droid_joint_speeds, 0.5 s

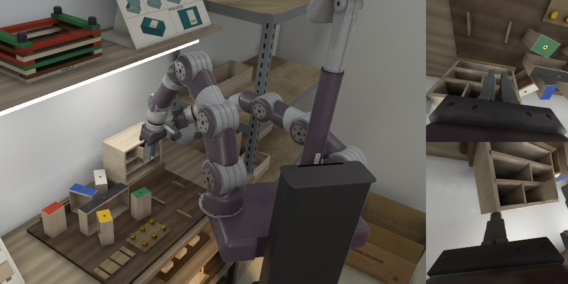R joints -33 67 8 45 -95 -37 74, 584 311 235, 24 87 -44, -96 27 0, 0. L joints 22 19 22 101 -8 29 28, 437 360 199, 13 13 -98, -69 72 0, 14. Torso joints 761. Base. Camera -866 490 1042, 83 -23 -51, -22 -97 8

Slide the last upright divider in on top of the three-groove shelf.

[0.00, 0.00, 0.00, 0.00, 0.00, 0.00, 0.00, 1.00, 0.08, 0.07, -0.03, -0.08, 0.04, 0.04, -0.12, 0.85, 0.000, 0.000, 0.000, 0.000]
